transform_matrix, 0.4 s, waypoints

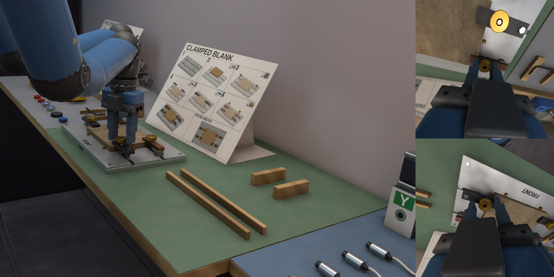R 424 146 66, 0 0 -100, -53 85 0, 42. L 509 362 66, 0 -1 -100, -9 100 -1, 28. Base. Camera -15 -838 429, 55 77 -31, 83 -56 8
right matrix: -0.847 -0.532 -0.002 0.424 -0.532 0.847 0.002 0.146 0.001 0.003 -1.000 0.066; gripper: 0.042
left matrix: -0.996 -0.087 0.000 0.509 -0.087 0.996 -0.006 0.362 0.001 -0.006 -1.000 0.066; gripper: 0.028
base: 0.000 0.000 0.000

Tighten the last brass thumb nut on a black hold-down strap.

right matrix: -0.847 -0.532 -0.003 0.424 -0.532 0.847 0.002 0.146 0.002 0.003 -1.000 0.066; gripper: 0.000
left matrix: -0.996 -0.086 0.001 0.509 -0.086 0.996 -0.002 0.362 -0.001 -0.002 -1.000 0.064; gripper: 0.000
